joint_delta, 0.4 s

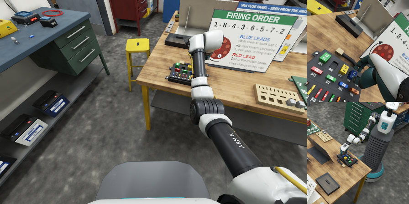R joints 60 2 59 -10 -79 16, 707 -278 82, 0 0 -100, 95 -32 0, 21, tips 15 29 124, 24 66 126, 6 65 125, -10 41 62, -21 39 56. Torso joints 301. Base. Camera 103 -4 531, 59 -1 -81, -1 -100 0

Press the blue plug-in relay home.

R500500500500500500516t500492500i500507500m500508500r500499504l500500504 B500500500
